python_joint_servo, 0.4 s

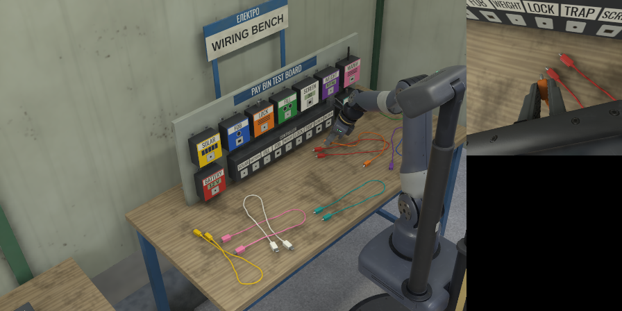R joints 19 20 96 30 47 -66, 523 -74 96, 44 24 -86, 48 -88 1, 14. Torso joints 405. Base. Camera -602 1150 1242, 67 -46 -58, -62 -78 -8
arm.servo_j([0.336, 0.349, 1.673, 0.531, 0.817, -1.152])
arm.gripper.move(0.014)
torso.move(0.405)
base.move(0.000, 0.000, 0.000)

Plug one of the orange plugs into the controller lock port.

arm.servo_j([0.220, 0.330, 1.710, 0.339, 0.639, -0.650])
arm.gripper.move(0.000)
